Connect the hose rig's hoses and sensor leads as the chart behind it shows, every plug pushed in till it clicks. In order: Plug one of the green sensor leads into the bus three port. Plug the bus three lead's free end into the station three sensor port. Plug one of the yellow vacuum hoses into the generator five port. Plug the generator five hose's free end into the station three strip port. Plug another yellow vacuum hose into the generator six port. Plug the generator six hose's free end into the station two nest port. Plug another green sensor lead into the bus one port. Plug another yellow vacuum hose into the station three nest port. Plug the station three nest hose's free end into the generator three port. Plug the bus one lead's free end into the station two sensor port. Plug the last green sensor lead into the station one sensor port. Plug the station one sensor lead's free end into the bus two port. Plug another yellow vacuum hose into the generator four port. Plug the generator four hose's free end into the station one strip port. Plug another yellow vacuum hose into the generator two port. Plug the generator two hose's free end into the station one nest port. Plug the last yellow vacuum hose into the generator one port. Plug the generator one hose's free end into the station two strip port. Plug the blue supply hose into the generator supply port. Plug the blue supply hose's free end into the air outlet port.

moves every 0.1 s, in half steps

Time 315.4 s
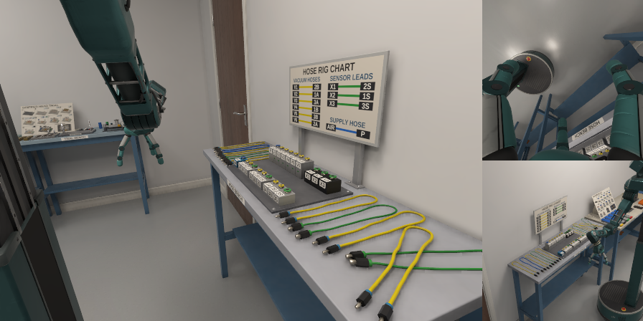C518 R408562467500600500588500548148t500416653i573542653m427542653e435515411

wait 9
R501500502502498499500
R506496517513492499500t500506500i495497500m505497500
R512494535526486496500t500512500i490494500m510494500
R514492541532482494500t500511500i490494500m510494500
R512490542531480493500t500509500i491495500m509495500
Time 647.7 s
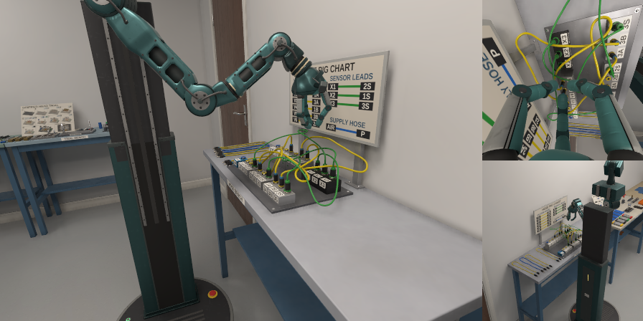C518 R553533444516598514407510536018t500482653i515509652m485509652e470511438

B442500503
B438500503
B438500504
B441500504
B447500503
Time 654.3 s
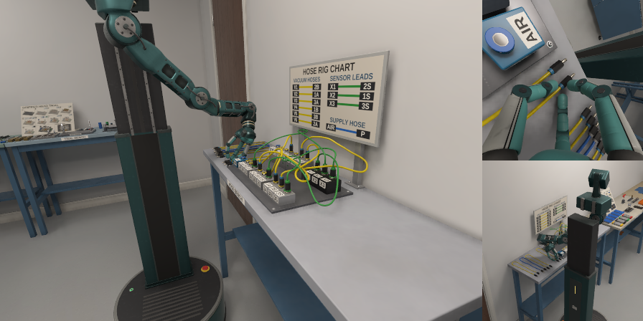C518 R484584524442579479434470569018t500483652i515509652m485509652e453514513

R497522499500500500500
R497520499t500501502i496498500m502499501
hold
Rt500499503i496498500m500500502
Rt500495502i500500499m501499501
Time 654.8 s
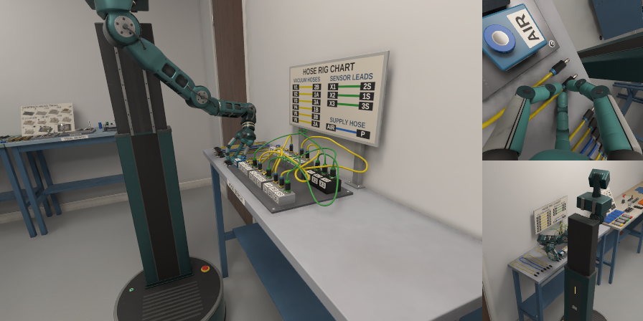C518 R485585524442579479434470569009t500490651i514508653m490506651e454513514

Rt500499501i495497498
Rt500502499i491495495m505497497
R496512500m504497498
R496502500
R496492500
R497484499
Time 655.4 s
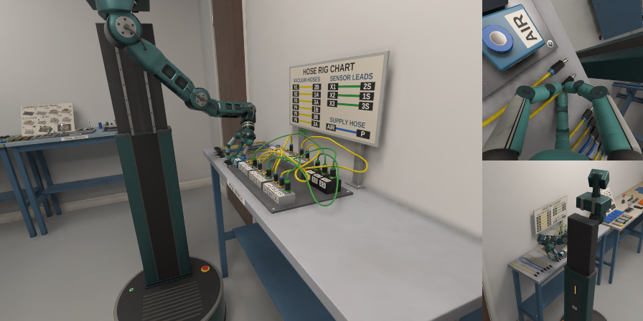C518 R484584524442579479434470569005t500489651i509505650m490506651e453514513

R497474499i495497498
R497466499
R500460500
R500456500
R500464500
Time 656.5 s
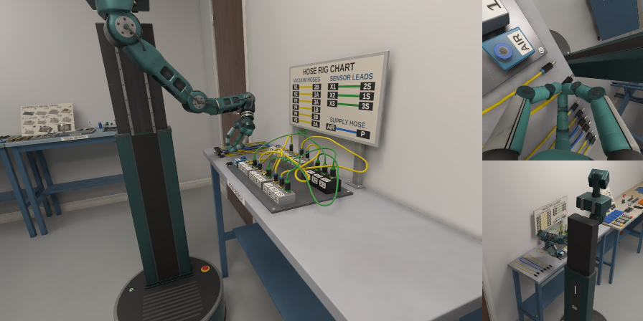C518 R485572524444580479433470568003t500489651i506504649m490506651e450518511

R520476502510486482500
R529468501510484478500
R538456500510482475500
R546448502509484473500
R555442501506490472500
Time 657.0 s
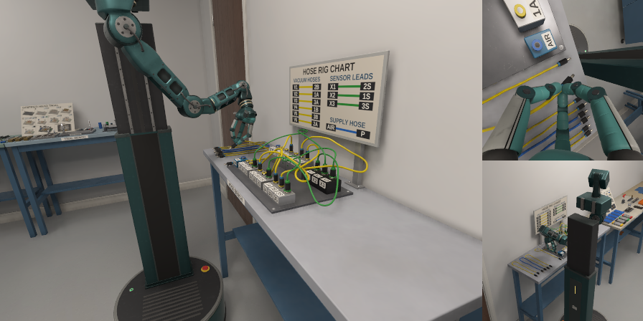C518 R494563525465592481418480554003t500489651i506504649m490506651e446521509

R562436501507496474500
R568430503507504477500
R569426502508512479500
R572426498509516480500
R574430489510518482500
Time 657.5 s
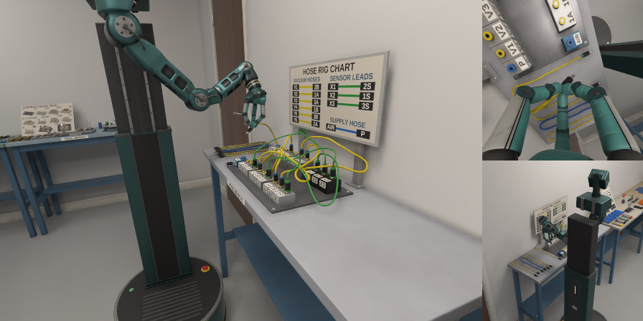C518 R512544525485598489419494558003t500489651i506504649m490506651e455514511

R568440474511516484500
R562452456512514481500
R549470443512508474500
R538484436511504469500
R529496433512500467500
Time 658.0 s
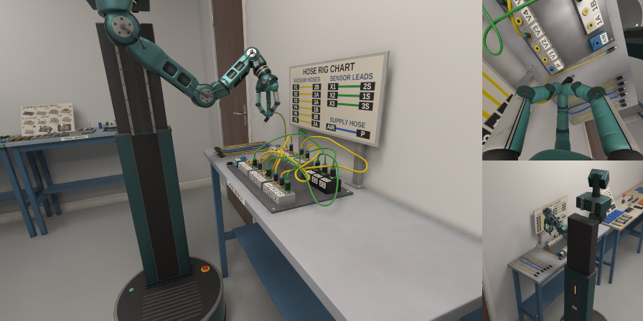C518 R528533514505600500425503566003t500489651i506504649m490506651e461512504

R525498430511500465500
R524502429511500465500
R527502426511500465500
R528502424511500465500
R528504421511500465500
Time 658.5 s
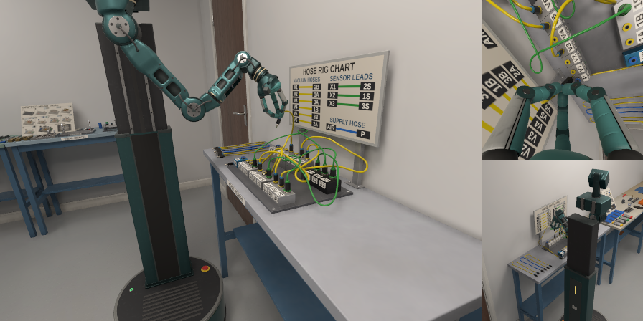C518 R536533495536593511428520567003t500489651i506504649m490506651e451523490

R528512421512502467500
R526522425510502468500
R521542442510500470500
R514560463509500476500
R510570486504500483500
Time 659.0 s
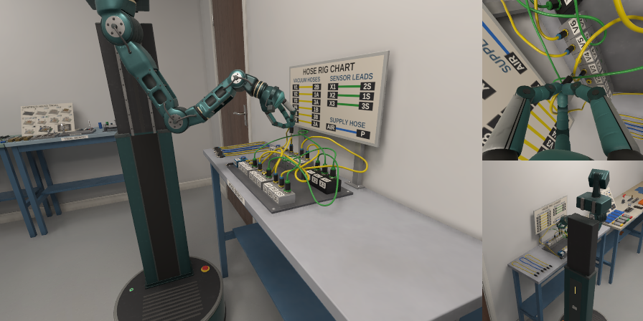C518 R543541478559578519436532570003t500489651i506504649m490506651e439531480

R513566501501500490500
R522552510
R528534511
R520516506
hold
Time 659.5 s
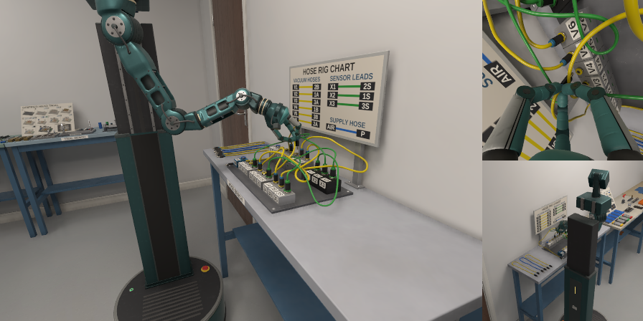C518 R549553479563576519437534570003t500489651i506504649m490506651e437532480

hold
R498498501502500499500
hold
hold
hold
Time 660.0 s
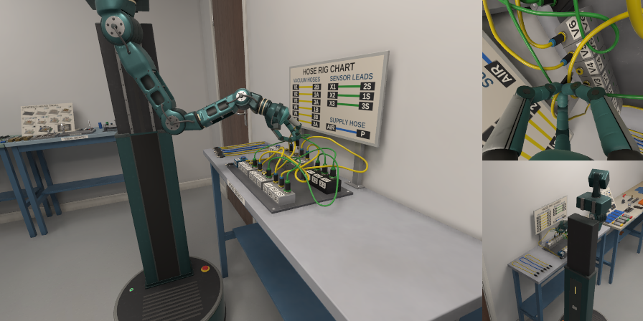C518 R549553479563575520437534570003t500489651i506504649m490506651e437532480

hold
hold
hold
hold
hold
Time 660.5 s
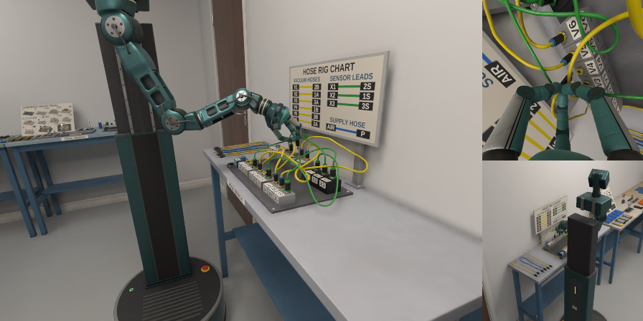C518 R549553479563575520437534570003t500489651i506504649m490506651e437532480

hold
hold
hold
hold
hold
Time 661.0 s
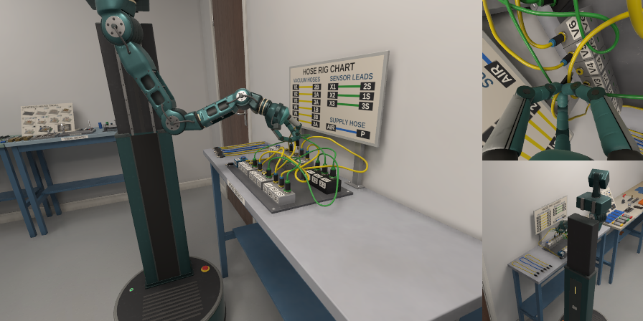C518 R549553479563575520437534570003t500489651i506504649m490506651e437532480

R497506502506496501500
R494510501511492503500
R496512500513490501500
R497510499513488501500
hold
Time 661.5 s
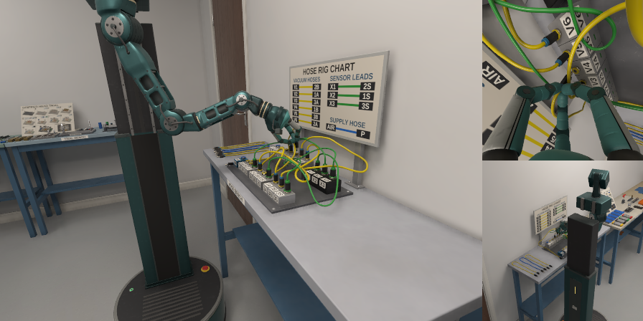C518 R548555480560574530432527568003t500489651i506503649m490506651e437532478

hold
hold
hold
hold
hold
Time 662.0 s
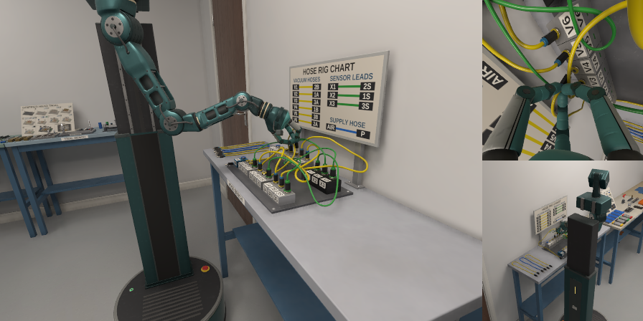C518 R548555480560574532431527568003t500489651i506503649m490506651e437532478

hold
hold
hold
hold
hold
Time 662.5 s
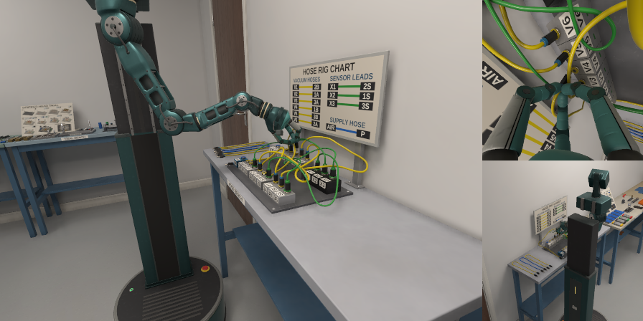C518 R548555480560574532431527568003t500489651i506503649m490506651e437532478

hold
hold
hold
hold
R500502500504496502500
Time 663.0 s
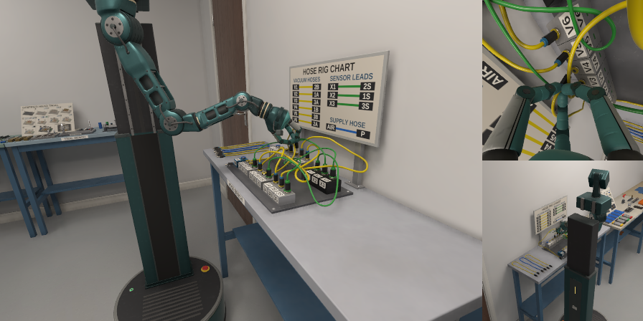C518 R548555480560574532431527568003t500489651i506503649m490506651e437532478

R502504499509492504500
R503504498510490505500
R502504499509490506500
R500502500507492503500
hold
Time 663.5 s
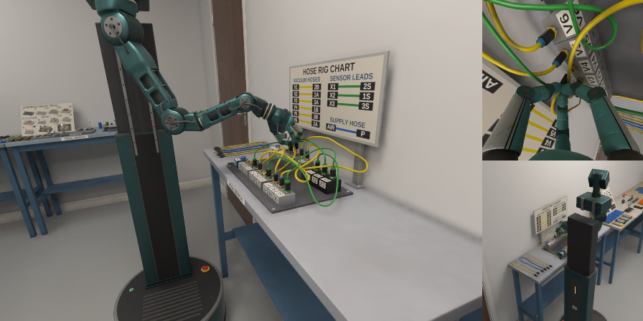C518 R548556480554573541426519564003t500489651i506503649m490506651e439531475

R500498500500500500500
hold
hold
hold
hold
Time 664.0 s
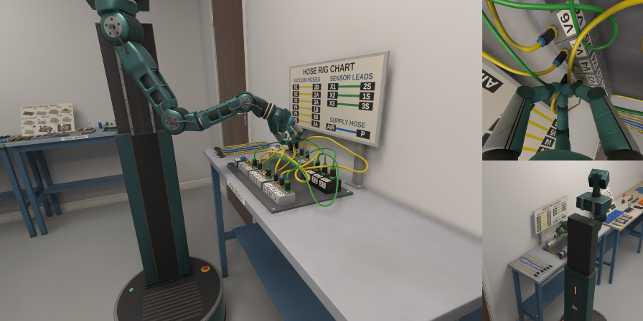C518 R548556480554573542425519564003t500489651i506503649m490506651e440531475

R497502499504498502500
R497502499507494503500
hold
R500500500
hold
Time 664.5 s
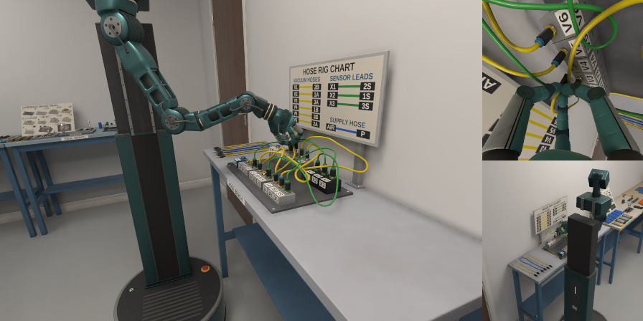C518 R548556479552573545423516562003t500489651i506503649m490506651e440530474

hold
R500500500503498501500
R499502498
R499504498501498502500
R499506498
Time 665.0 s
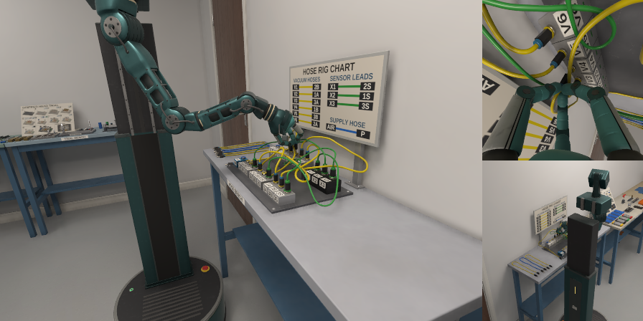C518 R547557479550573547422515561003t500489651i506503649m490506651e440530474

R500508500
R500510500
R498512501
R497518499
R498522501501500502500
